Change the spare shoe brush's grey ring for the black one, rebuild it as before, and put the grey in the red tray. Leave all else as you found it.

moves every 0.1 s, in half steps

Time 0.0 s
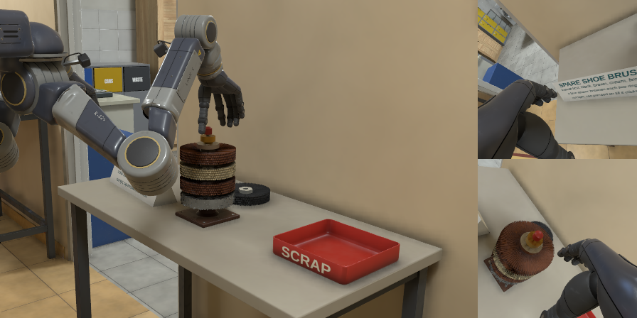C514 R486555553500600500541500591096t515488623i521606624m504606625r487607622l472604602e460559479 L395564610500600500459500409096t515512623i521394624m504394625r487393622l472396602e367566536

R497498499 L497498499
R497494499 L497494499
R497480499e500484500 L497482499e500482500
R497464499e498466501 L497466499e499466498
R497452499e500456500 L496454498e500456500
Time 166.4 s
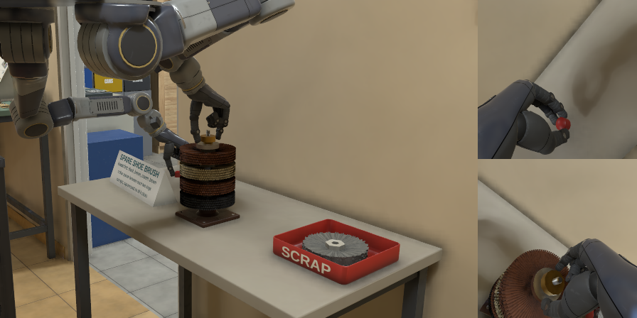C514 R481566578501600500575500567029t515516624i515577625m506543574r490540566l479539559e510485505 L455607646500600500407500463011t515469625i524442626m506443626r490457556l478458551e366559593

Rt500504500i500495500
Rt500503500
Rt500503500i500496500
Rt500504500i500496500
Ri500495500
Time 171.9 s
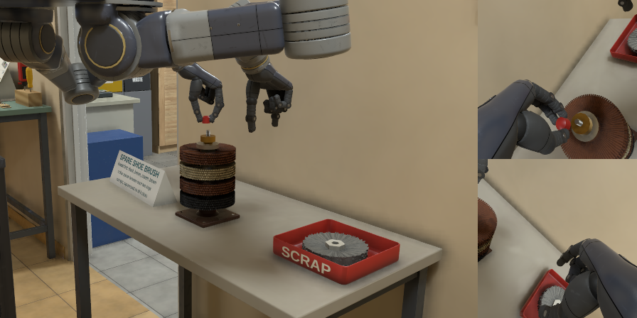C514 R515549531500600501561499579045t515506624i515588626m506543574r490540566l478539560e524498438 L480555581500600500404500471011t515469625i524442626m506443626r490457556l478458551e393539609

R530492453499484498500 L509510467
R514496476 L502510487
hold
L498500501
hold
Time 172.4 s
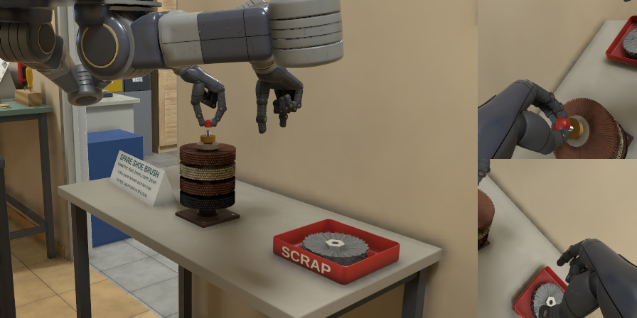C514 R518549527500600500557499582045t515506624i515588626m506543574r490540566l478539560e520500428 L481556578500600500404500471011t515469625i524442626m506443626r490457556l478458551e396539608

hold
hold
R496498500 L496498500
R496498500 L496498500
hold
hold
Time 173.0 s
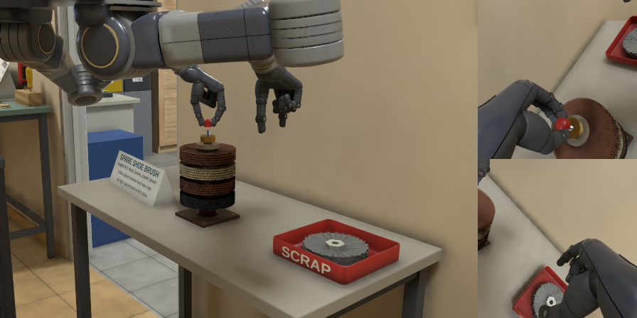C514 R517549527501600500557500582045t515506624i515588626m506543574r490540566l478539560e520500428 L481556578500600500404500471011t515469625i524442626m506443626r490457556l478458551e396540608

L497508502
L498516504
L498520504
L498520501
L497512499
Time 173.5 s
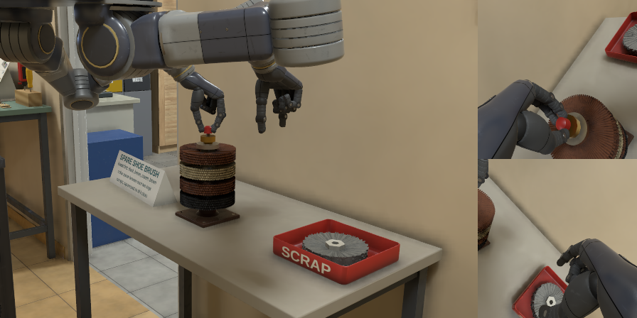C514 R517549527501600500557500582045t515506624i515588626m506543574r490540566l478539560e520500428 L481561579500600500404500471011t515469625i524442626m506443626r490457556l478458551e394542607

hold
hold
Lt502489497i498509497m500503499
Lt501496499i499503499m500501500
Lt500501500i500499500m500499500
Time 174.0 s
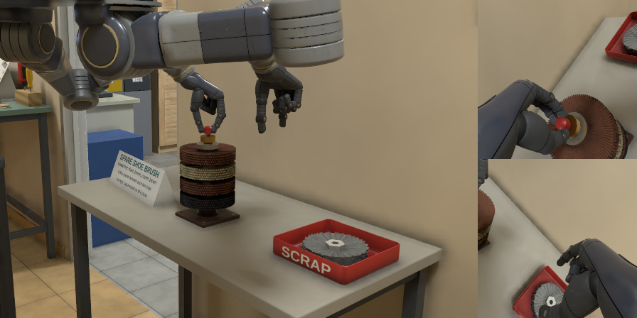C514 R517549527501600500557500582045t515506624i515588626m506543574r490540566l478539560e520500428 L481561579500600500404500471012t515469625i524441626m506442626r490457556l478458551e394542607

Lt500502500i500498500m500498500
L497494499t500503500i500497500m500496500
L496486498t500504500i500496500m500495500
L497482495t500502500i500495500m500494500r500502504l500502504
L498484497t500499499i500497499m500496499r500501504l500501503
